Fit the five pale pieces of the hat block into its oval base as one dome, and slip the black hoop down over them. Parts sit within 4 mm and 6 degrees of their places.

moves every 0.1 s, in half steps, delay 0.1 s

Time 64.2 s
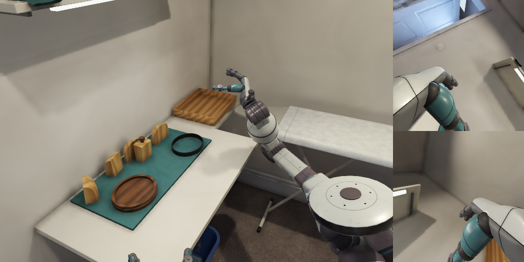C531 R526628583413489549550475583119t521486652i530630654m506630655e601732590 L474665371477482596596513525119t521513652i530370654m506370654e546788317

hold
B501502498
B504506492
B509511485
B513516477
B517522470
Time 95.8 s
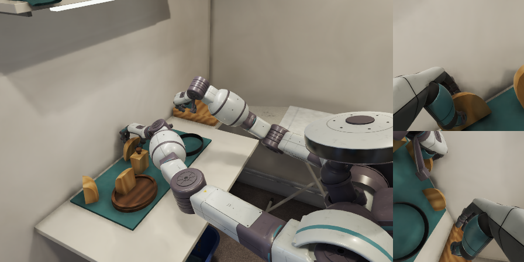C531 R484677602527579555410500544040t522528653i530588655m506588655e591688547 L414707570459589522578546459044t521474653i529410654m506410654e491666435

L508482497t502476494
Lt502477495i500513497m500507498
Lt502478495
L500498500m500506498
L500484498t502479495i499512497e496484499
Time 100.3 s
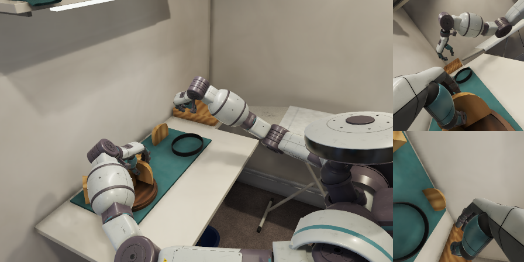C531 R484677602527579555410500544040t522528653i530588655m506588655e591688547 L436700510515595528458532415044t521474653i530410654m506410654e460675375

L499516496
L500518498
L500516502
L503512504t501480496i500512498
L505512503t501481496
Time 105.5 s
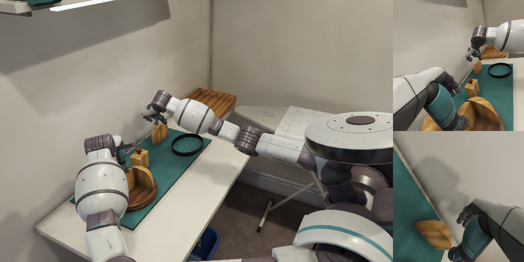C531 R442694605527579555411500545069t521514654i530603655m506603655e555678529 L423677491516595527537520409064t522484653i530400654m505400655e455657346

L474460462502464486500
L476464461502464488500
L476462461502464488500
L476462461504464487500
L476462461506462487500
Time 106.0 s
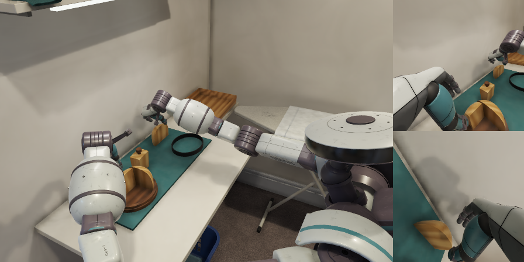C531 R442694605528579555411500545069t521514654i530603655m506603655e555678529 L416667481518592534568514428064t522484653i530400654m505400655e456650336

L476462461506462487500e505478469
L476462461506464487500e506476471
L478464463506464489500
L476464463507462491500
L478462463509464491500
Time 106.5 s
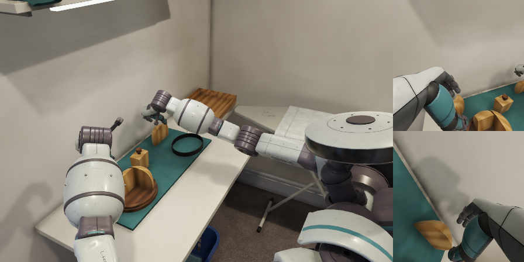C531 R442694605528579555411500545069t521514654i530603655m506603655e555678529 L409657471515588546590508456064t522484653i530400654m505400655e457645328

L478462461511464490500
L478464461511462492500
L478464463511464492500e505480483
L478464463511466492500
L483472470507472495500
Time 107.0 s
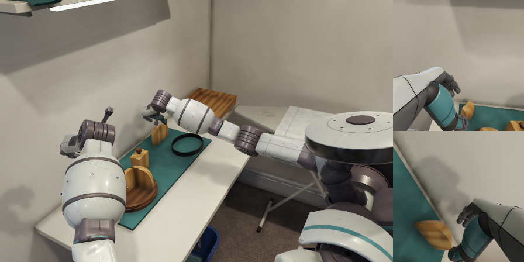C531 R442694605528579555411500545069t521514654i530603655m506603655e555678529 L403646461504582558599502490064t522484653i530400654m505400655e459641322

L489484481506480497500
L495490493502490500500
L498496498500496500500
R500500500
L500500500
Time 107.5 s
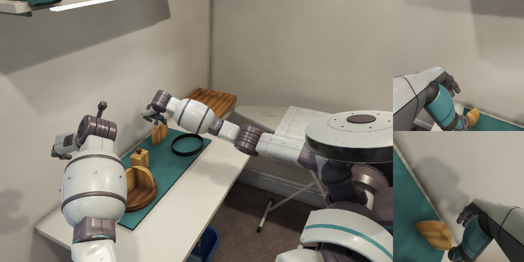C531 R442694605528579555411500545069t521514654i530603655m506603655e555678529 L399642457497579561600500506064t522484653i530400654m505400655e459640321

R498504500t500503500i500499500m500498500
R485520508t500502500i500500499m500499500
R474542516500500498500t500507499i500497499m500498499
R480568513t500501500i500499500m500498500
R492584503m500499500
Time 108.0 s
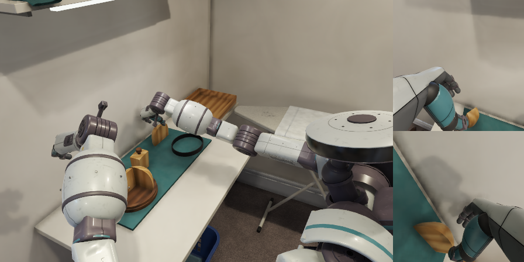C531 R440698607528578555411500545065t521517654i530601654m506601655e552676527 L400641457497579561600500506064t522484653i530400654m505400655e459640321

R502582500t500499500i500498500m500498500e510538500
R502562502i500498500
R502542502
R498524500
R500512498
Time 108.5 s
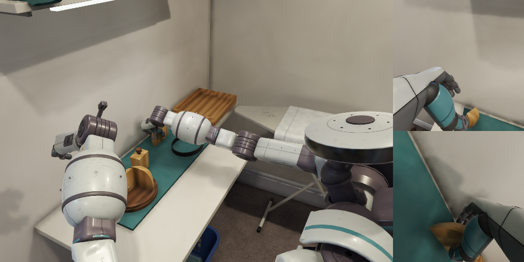C531 R439716608528578555411501545061t521518653i530599654m506599654e552683525 L399641457497579561600500506064t522484653i530400654m505400655e459640321

hold
hold
hold
hold
Rt500501500i500498500m500498500
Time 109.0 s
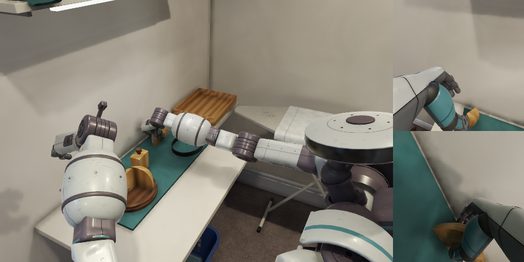C531 R439718608528578555411501545061t521518653i530599655m506599654e552684525 L399641457497579561600500506064t522484653i530400654m505400655e459640321

Rt500505500i500495500m500495500
Rt500508500i500492500m500492500
Rt500511500i500490500m500490500
Rt500502500i500499500m500501500
Rt501511498i500495499m500499499
Rt502523495i500488497m500495498
Rt502527493i500484496m500492497
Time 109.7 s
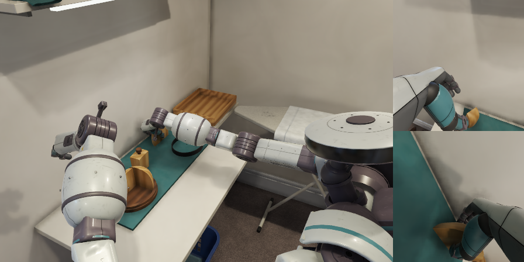C531 R439718608528578555411501545051t522522654i530593655m506594655e552684525 L399642457497579561600500506064t522484653i530400654m505400655e459640321

R498498500
R498492500t501528493i500480496m500488497
R500480500
R499460496
R501440492500498500500
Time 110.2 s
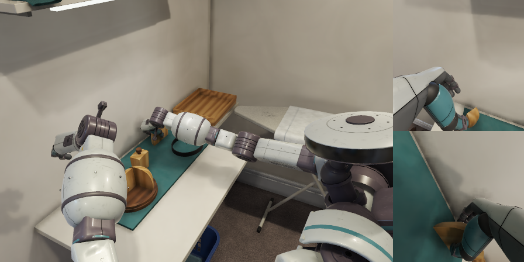C531 R438716608528578555410501545047t522525653i530592654m505592654e552683525 L399642457497579561600500506064t522484653i530400654m505400655e459640321

R499418480500488500500
R499408466500476500500
R498410448500468500500
R497420432500466500500e535504527
R493434414500464500500
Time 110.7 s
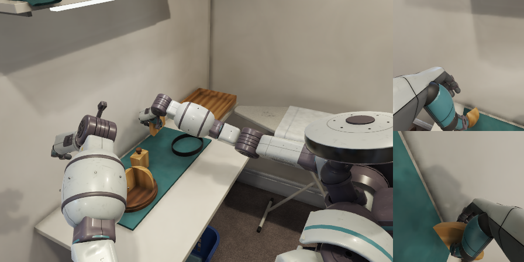C531 R438696601519578559405500530047t522525653i530592654m505592654e557681530 L399642457497579561600500506064t522484653i530400654m505400655e459640321

R491448402500464498500
R489466394498466498500
R489476392498466500500
R489484390498464500500
R489486390500464498500
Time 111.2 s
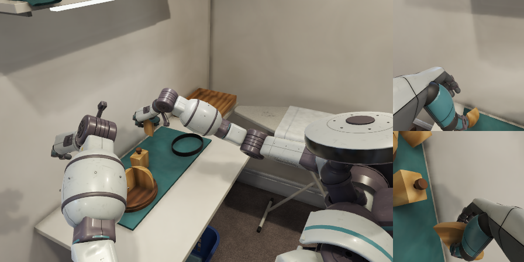C531 R435684575499578563400500498047t522525653i530592654m505592654e563686533 L399642457497579561600500506064t522484653i530400654m505400655e459640321

R489488388500466498500
R487486389498466500500
R487488391498464498500
R489488390498464498500e493504491
R489488390498464498500
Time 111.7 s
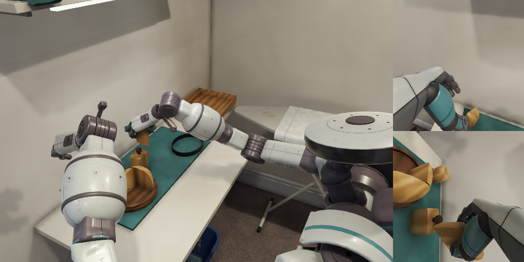C531 R431680546479578559406501466047t522525653i530592654m505592654e563690531 L399642457497579561600500506064t522484653i530400654m505400655e459640321

R487488391498464500500
R487488391498464500500
R487488391500464498500
R487488391500464498500
R487490391498464500500
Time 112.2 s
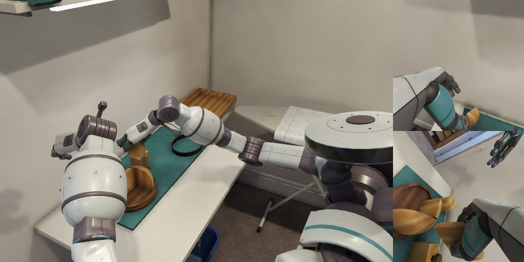C531 R427677517462578549422501438047t522525653i530592654m505592654e559691527 L399642457497579561600500506064t522484653i530400654m505400655e459640321

R487494393498466500500
R487504393498466498500
R486522397500464498500
R488540409500466500500
R491548441498478500500
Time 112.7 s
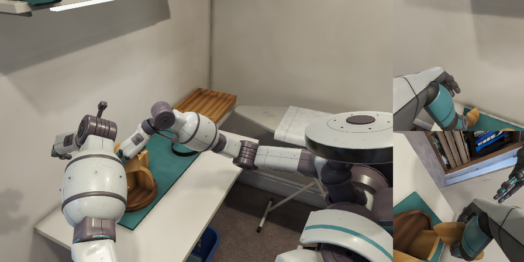C531 R423677488449579535446501416047t522525653i530592654m505592654e552692520 L399641457497579561600500506064t522484653i530400654m505400655e459640321

R496544472498490500500
R501528494
R502510500
hold
hold
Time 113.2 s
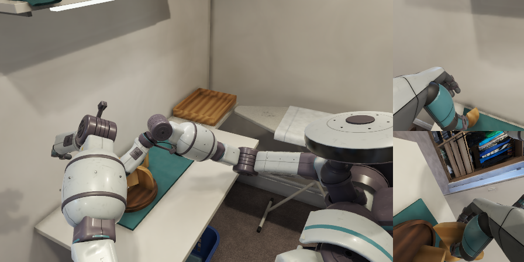C531 R422686480445579529455501411047t522525653i530592654m505592654e552698517 L399642457497579561600500506064t522484653i530400654m505400655e459640321

R499504496500498500500
R499512494498496498500
R499528496
R500542500500500500500
R500560500
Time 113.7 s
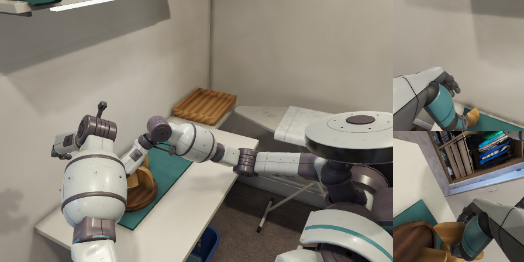C531 R421689479445579527456500410047t522525653i530592654m505592654e552699516 L399642457497579561600500506064t522484653i530400654m505400655e459640321

R500568500
R500570500
R502560500
R502538502
R505516505
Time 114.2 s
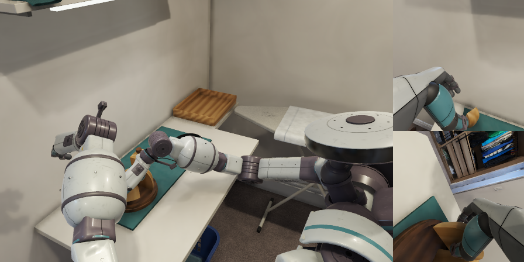C531 R421706479445579527456500410047t522525653i530592654m505592654e557708515 L399642457497579561600500506064t522484653i530400654m505400655e459640321

R506506509
R505506507
R503512506
R500516502
R500516500
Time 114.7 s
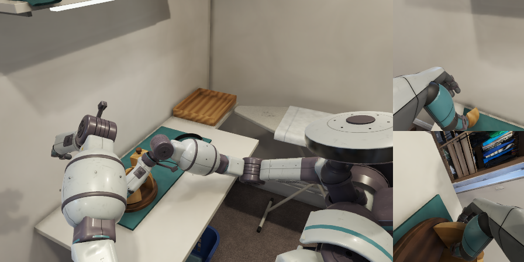C531 R422710480445579527456500410047t522525653i530592654m505592654e559710515 L399642457497579561600500506064t522484653i530400654m505400655e459640321

R499512496
R499512496
R499508496
R498506498
hold
